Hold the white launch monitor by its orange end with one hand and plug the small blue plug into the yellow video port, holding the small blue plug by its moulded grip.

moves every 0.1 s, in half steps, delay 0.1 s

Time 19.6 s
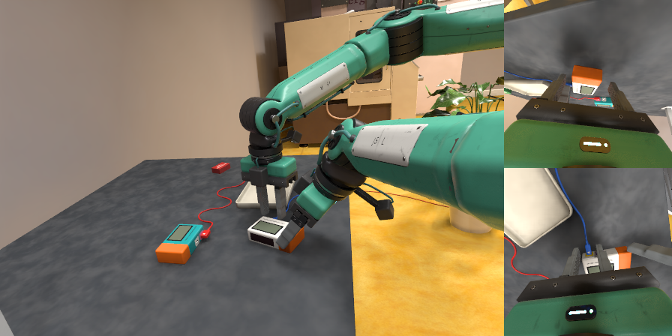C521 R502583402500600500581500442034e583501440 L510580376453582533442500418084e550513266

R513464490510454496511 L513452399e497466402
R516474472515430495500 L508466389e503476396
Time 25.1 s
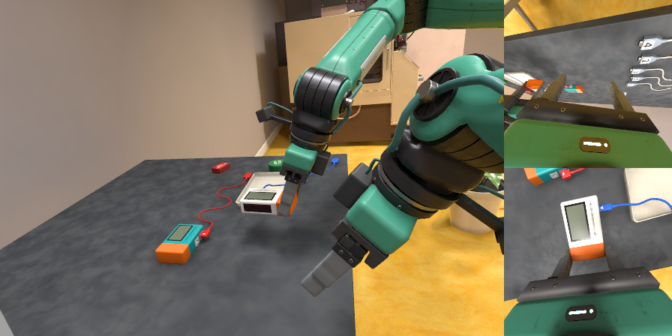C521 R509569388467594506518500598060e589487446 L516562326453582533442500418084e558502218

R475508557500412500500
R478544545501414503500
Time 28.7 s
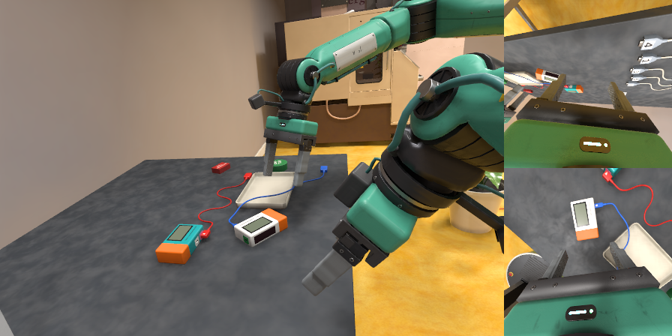C521 R508567406473594478438500578084e602495461 L515562326453582533442500418084e558502218

hold
R503498499
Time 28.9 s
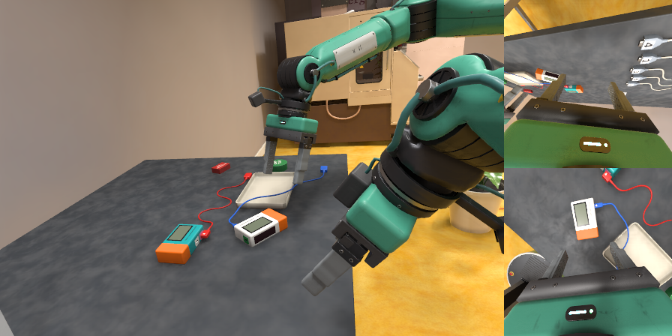C521 R508567406474594478438501578084e602495461 L515562327453582533442500418084e558502218

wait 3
R501498496
hold
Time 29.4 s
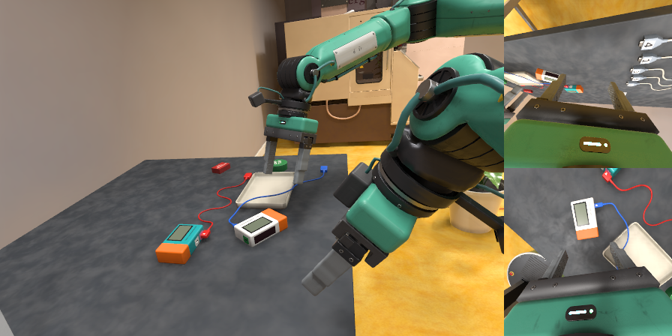C521 R508567406474594478438501578084e602495461 L515562327453582533442500418084e558502218

hold
hold
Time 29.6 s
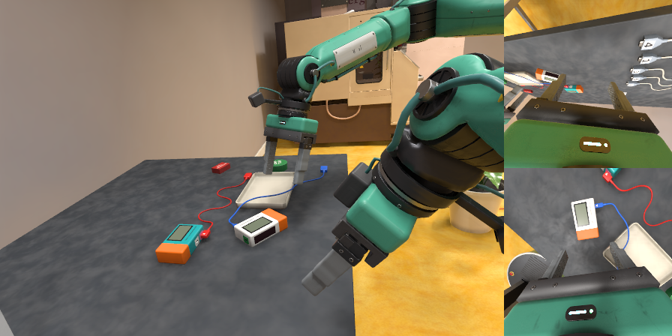C521 R508567406474594478438501578084e602495461 L515562326453582533442500418084e558502218

hold
hold
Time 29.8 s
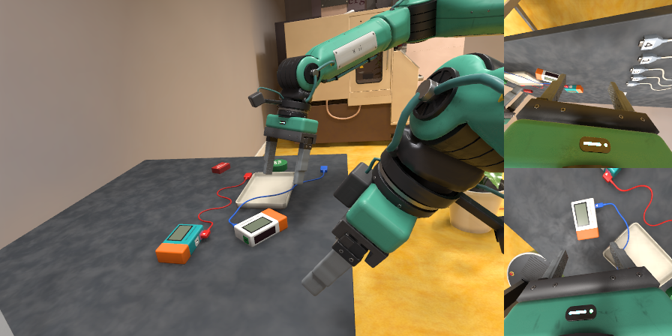C521 R508567406474594478438501578084e602495461 L515562326453582533442500418084e558502218

hold
hold
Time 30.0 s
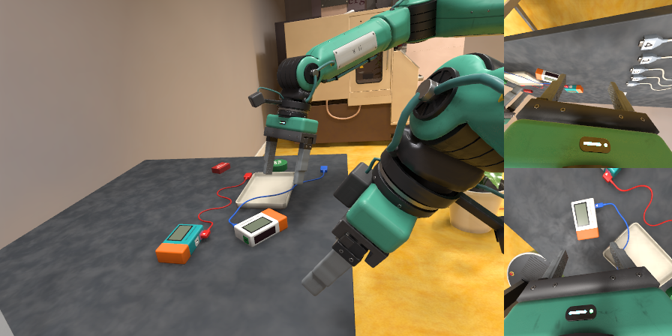C521 R508567406474594478438501578084e602495461 L515562326453582533442500418084e558502218

hold
hold
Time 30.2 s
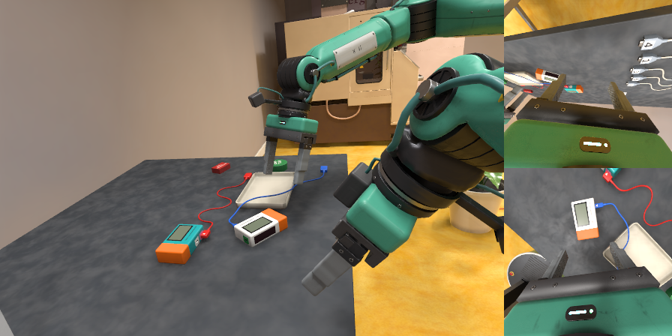C521 R508567406474594478438501578084e602495461 L515562326453582533442500418084e558502218

done
